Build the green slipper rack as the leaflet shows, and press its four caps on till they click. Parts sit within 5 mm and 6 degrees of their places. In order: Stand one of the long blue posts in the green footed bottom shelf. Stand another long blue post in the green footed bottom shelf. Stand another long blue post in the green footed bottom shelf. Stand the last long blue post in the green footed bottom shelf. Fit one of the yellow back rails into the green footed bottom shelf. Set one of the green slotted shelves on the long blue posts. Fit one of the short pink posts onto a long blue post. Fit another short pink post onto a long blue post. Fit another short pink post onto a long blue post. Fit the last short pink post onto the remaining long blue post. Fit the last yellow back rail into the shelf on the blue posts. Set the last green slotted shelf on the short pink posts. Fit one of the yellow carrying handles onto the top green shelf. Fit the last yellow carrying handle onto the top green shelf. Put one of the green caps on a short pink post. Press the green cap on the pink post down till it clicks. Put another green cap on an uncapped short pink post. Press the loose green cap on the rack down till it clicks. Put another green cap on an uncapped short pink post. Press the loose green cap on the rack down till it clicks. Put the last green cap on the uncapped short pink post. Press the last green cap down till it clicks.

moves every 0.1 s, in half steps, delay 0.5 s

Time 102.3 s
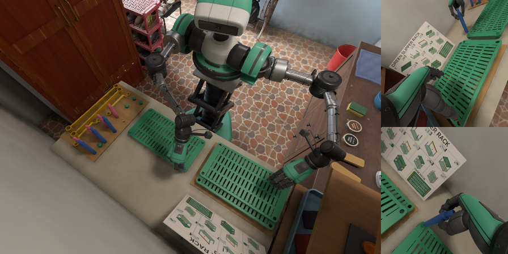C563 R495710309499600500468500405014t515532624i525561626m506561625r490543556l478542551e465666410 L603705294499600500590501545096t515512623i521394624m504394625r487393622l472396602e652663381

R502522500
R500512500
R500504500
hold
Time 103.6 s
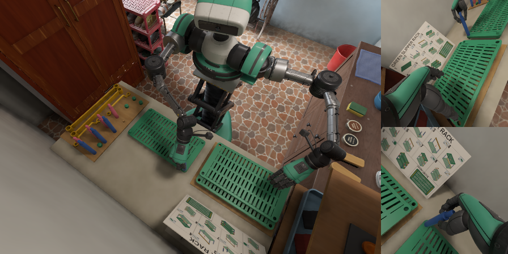C563 R497716311501600499468500405016t515530625i524562626m506561625r490543556l478542551e464669411 L603705294499600500590501545096t515512623i521394624m504394625r487393622l472396602e652663381

Ri499504500m500504500r500498506l501498505
Rr500499504l501499504
Rl501498504
R500488500t501500500r500498503l501499503
R500474500r500498503
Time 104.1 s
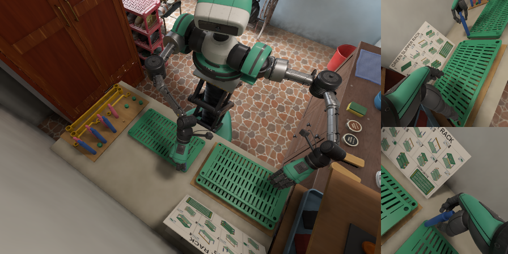C563 R497716311501600499468500405026t514526625i525567626m506567625r490542556l478541551e464669411 L603705294499600500590501545096t515512623i521394624m504394625r487393622l472396602e652663381

R500450500r500499503l500500502
R500432502
R490426508r500501501l500500501e494462506
R474438515500496500500m500501500r500501501l500500501e478468513
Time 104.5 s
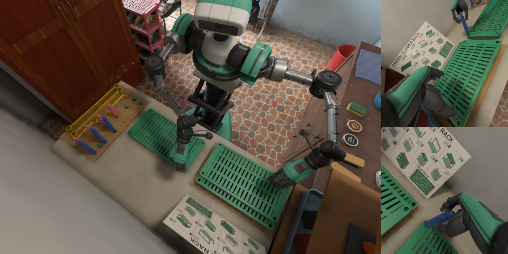C563 R497716311501600499468500405030t514524625i524569626m506569625r490541561l479539556e464669411 L603705294499600500590501545096t515512623i521394624m504394625r487393622l472396602e652663381

R437462534500490500500r500501501e439486534
R403486553500486500500t500499500i500501500e406502559
R382500565500484500500e396512575
R378500567500484500500m500501500e406514579
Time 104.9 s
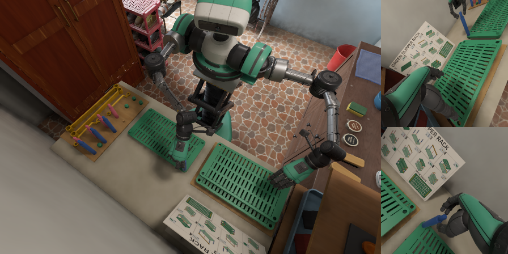C563 R497705311501600499468500405030t515524625i524569626m506569625r490539564l479539558e464665411 L603705294499600500590501545096t515512623i521394624m504394625r487393622l472396602e652663381

R382500567502482500500t500499500e420516580
R382502565502482500500t500499500i500501500m500501500e430516584
R382500565502482500500e440514584
R382502565500484500500t500498500i500502500m500501500e450514581
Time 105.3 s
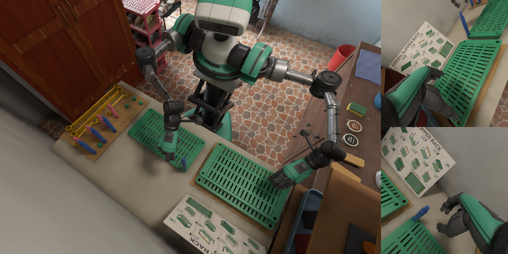C563 R484699319500600499475499403031t515524625i524570626m506570625r490540566l479539559e454662417 L603705294499600500590501545096t515512623i521394624m504394625r487393622l472396602e652663381

R382500565500484500500e458514579
R382500565500484500500m500501500e466512573
R382502567502484500500m500501500e474514567
R382500565502482500500t500499500i500501500m500502500e480510559
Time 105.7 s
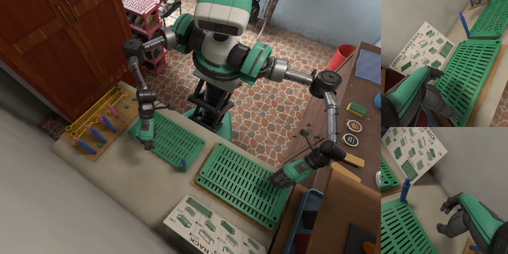C563 R460699332500600499487499401033t515523625i524571626m506571625r490540566l479539559e437665434 L603705294499600500590501545096t515512623i521394624m504394625r487393622l472396602e652663381

R382500565500482502500m500501500
R382502565500484502500t500498500m500501500
R382500565500484502500
R386500563502484500500i500501500m500501500
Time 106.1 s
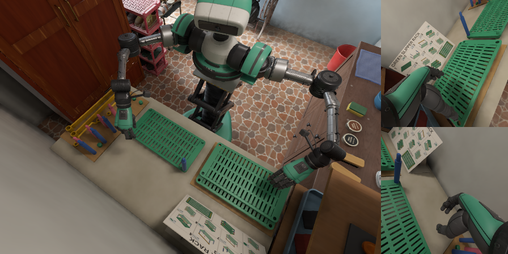C563 R436699345500600499498499400036t515522625i524572626m506572625r490540566l479539559e428668450 L603705294499600500590501545096t515512623i521394624m504394625r487393622l472396602e652663381

R402506555502486500500
R425510542500488502500
R457518525500492502500e500500506
R482520512
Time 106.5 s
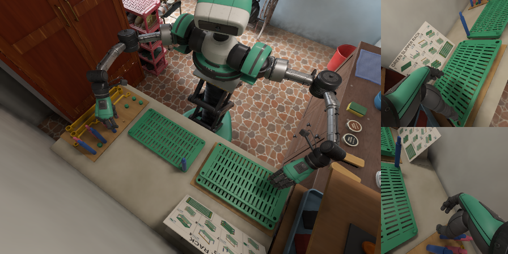C563 R413699358500600500510500400038t515520625i524573626m506573625r490540566l479539559e424670461 L603705294499600500590501545096t515512623i521394624m504394625r487393622l472396602e652663381

R496514502
hold
hold
hold
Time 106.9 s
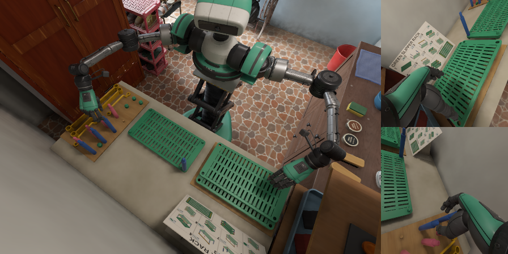C563 R395701368500600500519500402040t515520625i524574626m506574625r490540566l479539559e424671464 L603705294499600500590501545096t515512623i521394624m504394625r487393622l472396602e652663381

R502510500
R502524500m500499500
R502544500
R502554498t500503500i500497500m500498500
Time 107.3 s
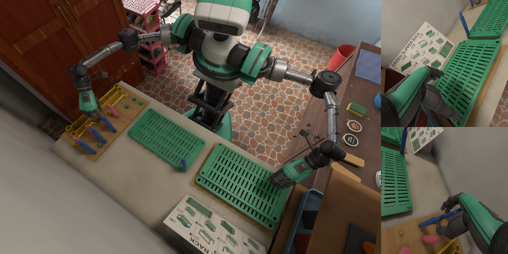C563 R393704369500600500520500402040t515520625i524574626m506574625r490540566l479539559e424671464 L603705294499600500590501545096t515512623i521394624m504394625r487393622l472396602e652663381

R500558498t501506499i500496499
R500554500t500503500m500498500
R500546502t500504499i500497499m500498499
R502534502t500508498i499495499m500495498r500500498l500501498
R500518500t500499500i500501500m500499500r500500501l500501500
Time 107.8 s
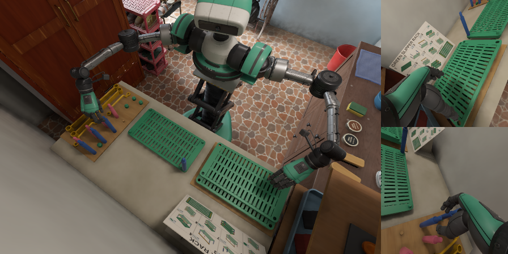C563 R394708369500600500520500402039t515520625i524574626m506574625r490540566l479539559e424673465 L603705294499600500590501545096t515512623i521394624m504394625r487393622l472396602e652663381

R500506500i500502501
hold
Rt500501500i500499500m500498500
Rt500504500i500495500m500496500
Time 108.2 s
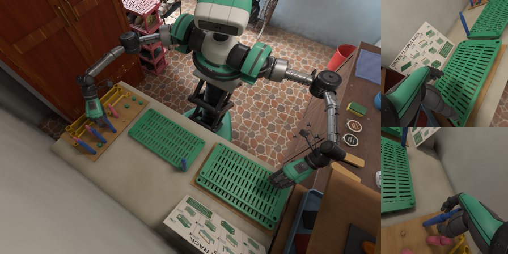C563 R394719368500600500520500402032t515524624i524570625m506571625r490540566l479539559e424677466 L603705294499600500590501545096t515512623i521394624m504394625r487393622l472396602e652663381

Ri500495500m500496500
Rt500504500i500495500m500496500
Rt500503500i500495500m500496500
Rt500503500i500495500m500496500
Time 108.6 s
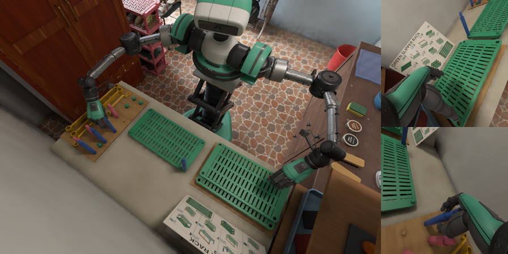C563 R394721368500600500520500402031t515524624i524570626m506570625r490540566l478540559e424678466 L603705294499600500590501545096t515512623i521394624m504394625r487393622l472396602e652663381

Rt500504500i500495500m500496500
Rt500499500i500500499m500496500
Rm500495500
Rt501509498i499494499m500498499r500500499
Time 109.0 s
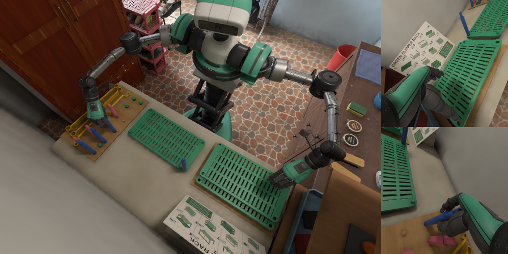C563 R394721368500600500520500402022t515528624i524565625m506565625r490540566l478540559e424678466 L603705294499600500590501545096t515512623i521394624m504394625r487393622l472396602e652663381

Rt501517495i499491498m500496497r500500497l501500497
Rt501512497i499494499m500498498
Rt501513497i499493498m500496498r500500497
Rt502514497i498492498m500495498r500500497l500500498
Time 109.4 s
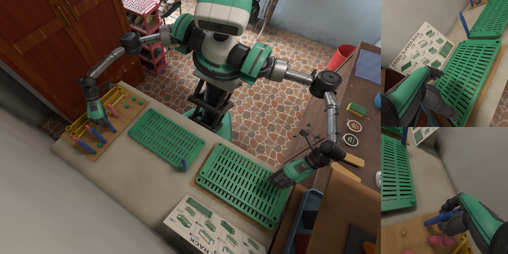C563 R394721368500600500520500402018t515528625i524562626m506561625r490540566l478540559e424678466 L603705294499600500590501545096t515512623i521394624m504394625r487393622l472396602e652663381

Rt502515495i498491497m500494497l500500498
Rt502515495r500500497l500501498
Rt502516495r500500497l501501498
Ri498490497l500501498
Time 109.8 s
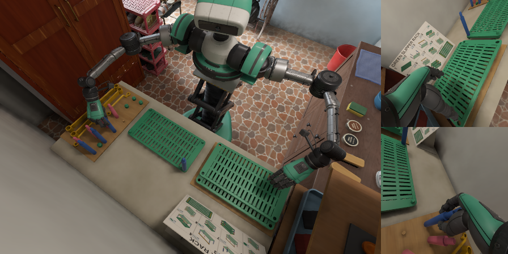C563 R394721368500600500520500402016t515530624i524561626m506561625r491540564l479540557e424678466 L603705294499600500590501545096t515512623i521394624m504394625r487393622l472396602e652663381

R500492500t502517495m499494498r499501497l500501498
R500480500l500500498
R500462500m499493497l500501498
R502444500t502518495i498489496r500501499
R518438498e496472500
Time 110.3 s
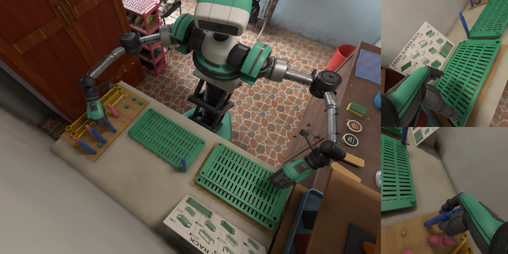C563 R394721368500600500520500402015t515530624i524561626m507561625r491540560l479540554e424678466 L603705294499600500590501545096t515512623i521394624m504394625r487393622l472396602e652663381

R548446491t503518494i498488496r500502499
R582464486t503519494m500493497
R615482479
R633494478t503520493i498487495m500492497
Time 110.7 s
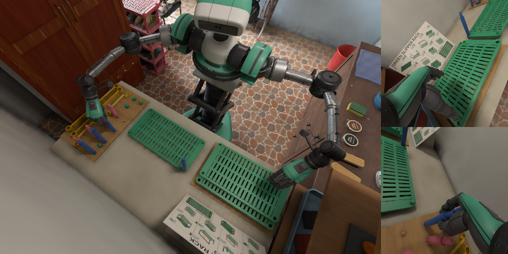C563 R394718368500600500520500402015t515531624i524561626m506561625r490541557l479541551e424677466 L603705294499600500590501545096t515512623i521394624m504394625r487393622l472396602e652663381

R639500476e500496500
R639498476e500490488
R639498474
R641500476
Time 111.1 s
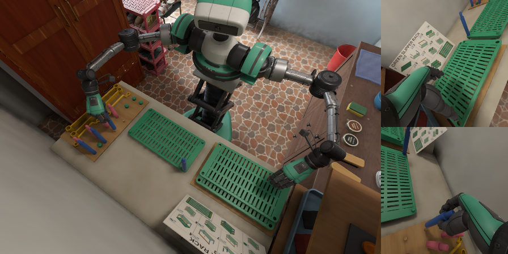C563 R402708367500600500520500402015t515531624i523561626m506560625r490543556l478542551e423673467 L603705294499600500590501545096t515512623i521394624m504394625r487393622l472396602e652663381

R639498476
R639498476502500498500
R639498476
R639498476e522490431
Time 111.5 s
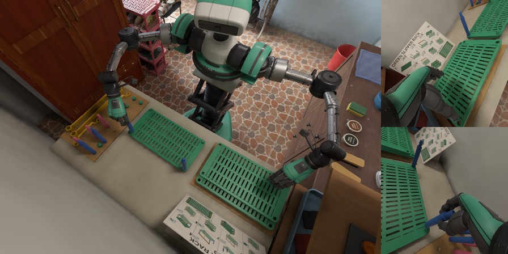C563 R429707362499600500520500402015t515531624i524560626m506560625r490543556l478542551e423672468 L603705294499600500590501545096t515512623i521394624m504394625r487393622l472396602e652663381

R639498476e528486425
R639496476e536486419
R639498476e544492415
R637498476e554490411
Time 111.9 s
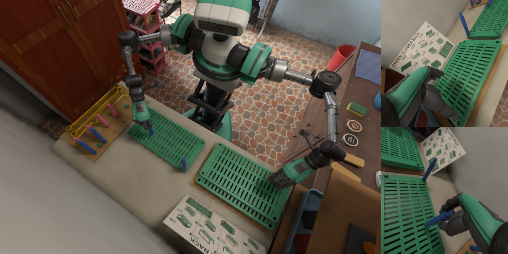C563 R457707357499600500520501402015t515531624i524560626m506560625r490543556l478542551e424672459 L603705294499600500590501545096t515512623i521394624m504394625r487393622l472396602e652663381

R637500476e564490412
R627500477e566492420
R609502481e562494436
R574512488
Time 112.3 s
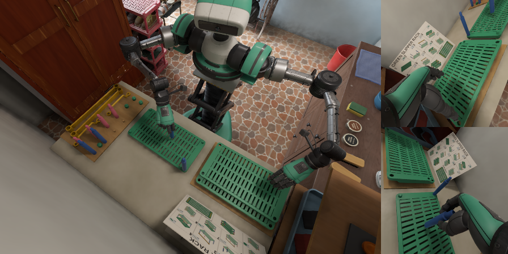C563 R485706352500600501520501402015t515531624i524560626m506560625r490543556l478542551e430670444 L603705294500600500590501545096t515512623i521394624m504394625r487393622l472396602e652663381

R538518495
R512520500
hold
R500502500
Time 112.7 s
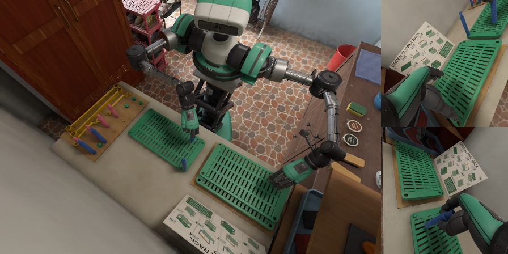C563 R512706347500600501520501402015t515531624i524560626m506560625r490543556l478542551e442668426 L603705294499600500590501545096t515512623i521394624m504394625r487393622l472396602e652663381

hold
hold
R500502508498498496500
R502506516496498494500
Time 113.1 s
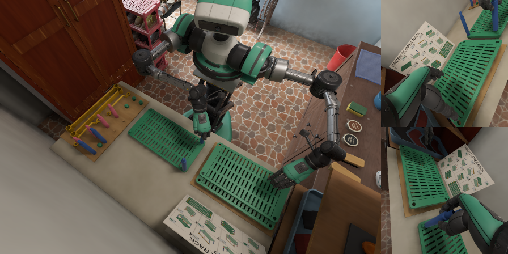C563 R522710346500600501519501402015t515531624i524560626m506560625r490543556l478542551e449669421 L603705294499600500590501545096t515512623i521394624m504394625r487393622l472396602e652663381

R502516516498500494500
R502524510
R500526502
R500522500
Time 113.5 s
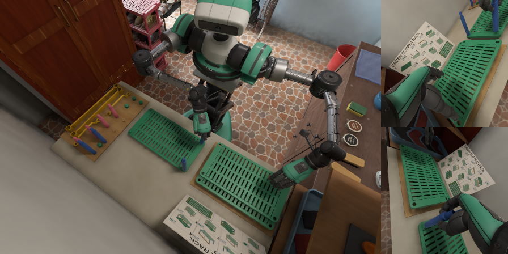C563 R522710346500600500520500402015t515531624i524560626m506560625r490543556l478542551e449669421 L603705294499600500590501545096t515512623i521394624m504394625r487393622l472396602e652663381

R500514500
hold
hold
Rt501510498i499493498m500496499
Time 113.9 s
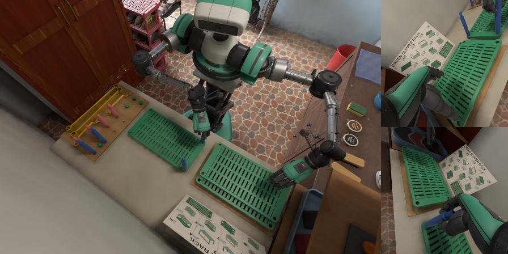C563 R523714348503600499520499402015t515531624i524560626m506560625r490543556l478542551e447672422 L603705294499600500590501545096t515512623i521394624m504394625r487393622l472396602e652663381

Rt500501500i500499500m500499500
Rt500499500i500501500m500501500
Rt500499500i500502500m500502500
Rt500499500i500502500m500503500
Rt500498500i500503500m500503500
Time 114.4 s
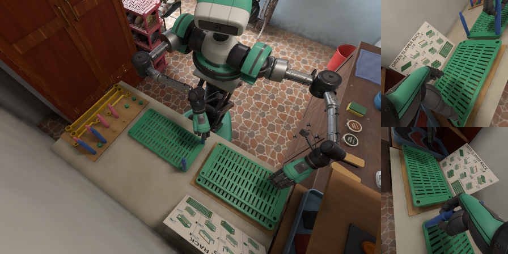C563 R523716348503600499520499402016t515530624i524561626m506560625r490543556l478542551e446674423 L603705294499600500590501545096t515512623i521394624m504394625r487393622l472396602e652663381

Rt500495500i500507500m500506500r500499504l500498503
Rt501497500i500506500
Ri500503500r500497504l501498506
Rr500499505l500500504
R500492500m501501500r500499505l500500502
R500478500r500500504l500500502
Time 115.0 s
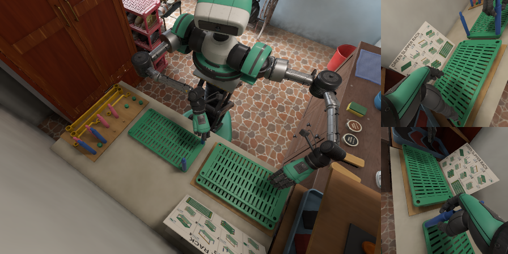C563 R523716348503600499520499402021t514527625i524564626m506563625r490543556l478542551e446674423 L603705294499600500590501545096t515512623i521394624m504394625r487393622l472396602e652663381

R500456500
R500434500e498464500
R500416500r500500501l501500501e502456498
R500412500e504456498
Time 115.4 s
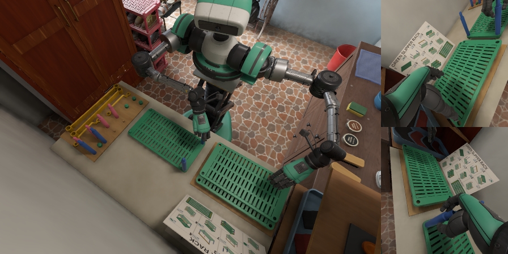C563 R523716348503600499520499402029t515524625i524569626m506568625r490540561l478540556e446674423 L603705294499600500590501545096t515512623i521394624m504394625r487393622l472396602e652663381

R502422500l500500501
R502442502
R500466500
R498486500
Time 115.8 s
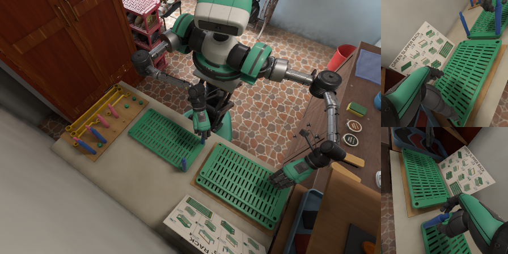C563 R523708348503600499520499402029t515524625i524569626m507569625r490540565l478540558e447670422 L603705294499600500590501545096t515512623i521394624m504394625r487393622l472396602e652663381

hold
hold
hold
B501497502
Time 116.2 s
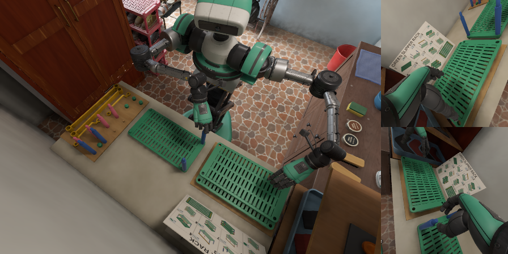C563 R523693348503600499520499402029t515524625i524569626m507569625r490540566l478540559e448663422 L603705294499600500590501545096t515512623i521394624m504394625r487393622l472396602e652663381

B503488506
B505474512
B508459518
R488496506498500498500 B511448524
R490496506 B513440528
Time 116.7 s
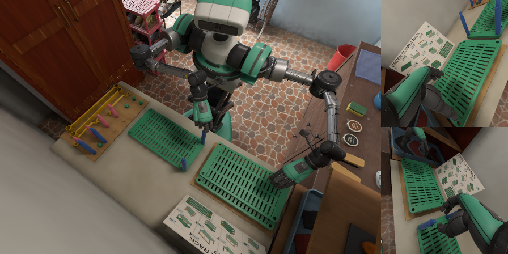C563 R523692348503600499520499402029t515524625i524569626m507569625r490540566l478540559e448662422 L603705294499600500590501545096t515512623i521394624m504394625r487393622l472396602e652663381

B514436530
B514435530
B514439528
B512446525
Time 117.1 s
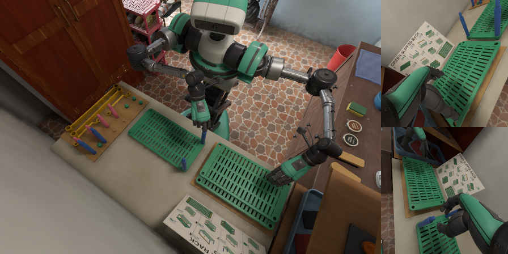C563 R519692350502600500523499403029t515524625i524569626m507569625r490540566l478540559e441662422 L601706298499600500588501547096t515512623i521394624m504394625r487393622l472396602e646663388

B510455521
B507467516
B504482509
hold
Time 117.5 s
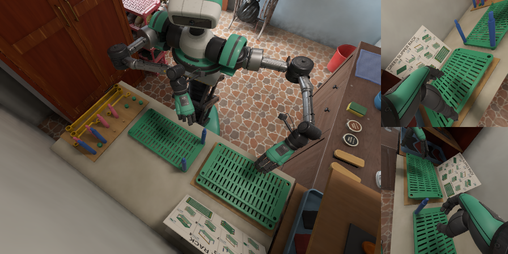C563 R502691357503600499530498405029t515524625i524569626m507569625r490540566l478540559e420662422 L588705312499600500584501554096t515512623i521394624m504394625r487393622l472396602e627663405

hold
hold
hold
hold
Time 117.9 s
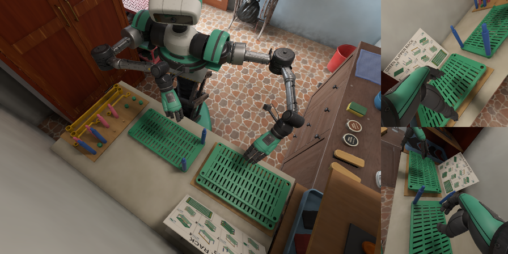C563 R489691361504600499536498407029t515524625i524569626m507569625r490540566l478540559e404662421 L578705322500600499581500559096t515512623i521394624m504394625r487393622l472396602e612663416

hold
hold
hold
hold
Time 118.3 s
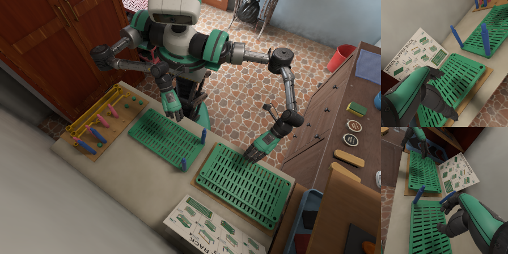C563 R490691361503600500537498407029t515524625i524569626m507569625r490540566l478540559e403662421 L579706322499600500580501560096t515512623i521394624m504394625r487393622l472396602e611663417

hold
R486500500
R470502497500502500500i500501500
R440504494
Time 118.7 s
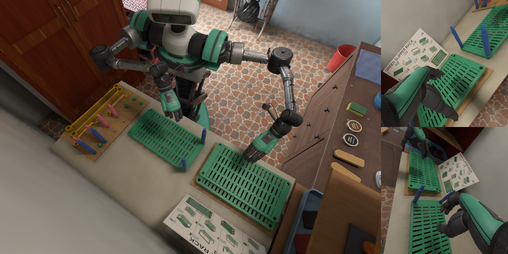C563 R489691362504600499537498407029t515524625i524569626m507569625r490540566l478540559e403662421 L578705322500600500580501560096t515512623i521394624m504394625r487393622l472396602e611663417

R414506492500504500500t500499500m500501500
R386508489500506502500
R370510488500506502500t500498500i500501500m500502500e430514560
R360510488500506502500e432516566
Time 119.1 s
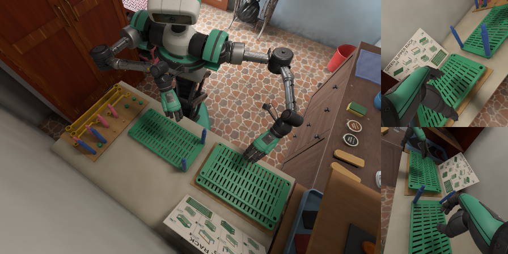C563 R489691361503600499537498407029t515524625i524569626m507569625r490540566l478540559e402662421 L578705322499600500580501560096t515512623i521394624m504394625r487393622l472396602e611663417

R358510488502506502500i500502500e440514566
R360510486502506502500t500499500e448514567
R360510486500506502500t500499500m500501500e458512561
R360512486500506502500e464512557
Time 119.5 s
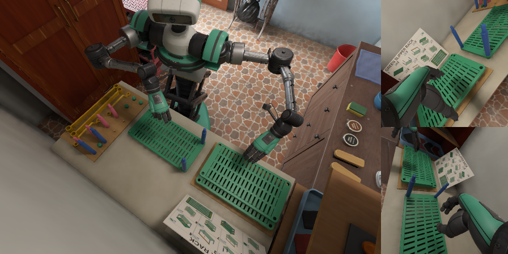C563 R473693360503600499534498406031t515524625i524570626m507570625r490540566l478540559e393665428 L578705322499600500580501560096t515512623i521394624m504394625r487393622l472396602e611663417

R360510486500506502500t500498500i500501500m500502500e471510551
R360510486500508502500e477508543
R360510486500508502500i500502500e483508536
R360510488500506502500t500499500e487506528
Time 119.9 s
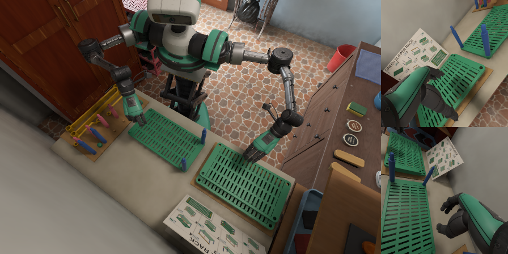C563 R445695357502600500530499405034t515522625i524571626m507571625r490540566l478540559e380668441 L578705322499600500580501560096t515512623i521394624m504394625r487393622l472396602e611663417

R364510488500506502500t500499500m500501500e491504520
R382514489500506502500
R406516491
R444520494500502502500
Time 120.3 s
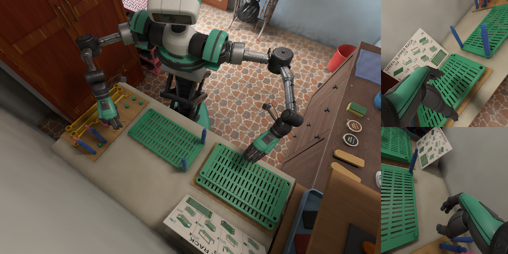C563 R417697354501600500526499404037t515521625i524572626m507573625r490540566l478540559e374670452 L578705322499600500580501560096t515512623i521394624m504394625r487393622l472396602e611663417

R474522497
R496516500
hold
hold
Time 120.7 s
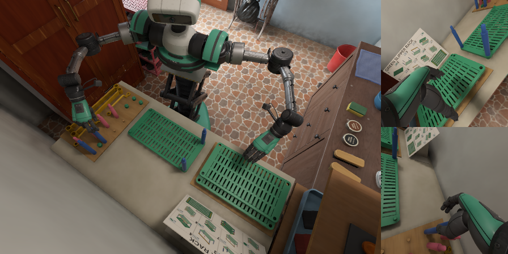C563 R390699352501600500522500402039t515520625i524574626m507574625r490540566l478540559e372671456 L578705323499600500580501560096t515512623i521394624m504394625r487393622l472396602e611663417

hold
R500510500
R500524502500502500500
R500544502
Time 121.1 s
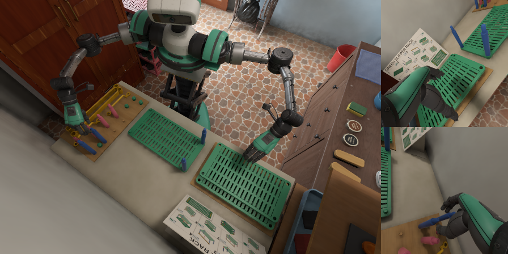C563 R383704351500600500521500402039t515520625i524574626m507574625r490540566l478540559e372673456 L578705322500600500580501560096t515512623i521394624m504394625r487393622l472396602e611663417

R500554502t500502500i500498500m500497500
R500558502t501506499i499496499r500500499
R500554502t500503500i500497500r499500500
R500544502t500504499i500497499m500498499r499500500
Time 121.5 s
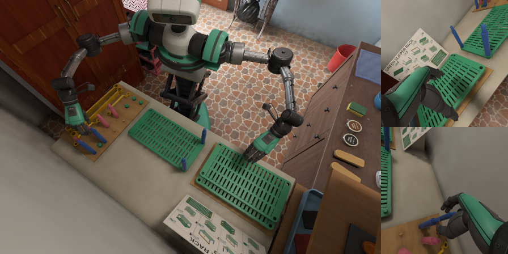C563 R383705351500600500521500402039t515520625i524574626m507574625r490540566l478540559e372673457 L578705322499600500580501560096t515512623i521394624m504394625r487393622l472396602e611663417

R500532500t500509498i500494499m499495498r500500498l501500498e500504504
R500518500t500499500i500501500m500499500r501500500l501499500
R500506500i500502501m500501501
Rr500500501
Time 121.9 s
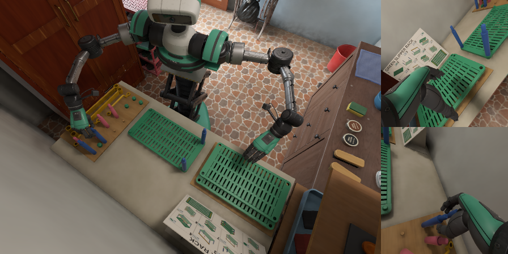C563 R383715352500600500520500402033t515523624i523571625m507572625r490540566l478540559e372677458 L578705322499600500580501560096t515512623i521394624m504394625r487393622l472396602e611663417

Rt500501501i500497500m500498501
Rt500504500i500494499m500495500
Rt500505500i500494500m500495500
Rt500505500i500495500m500494500
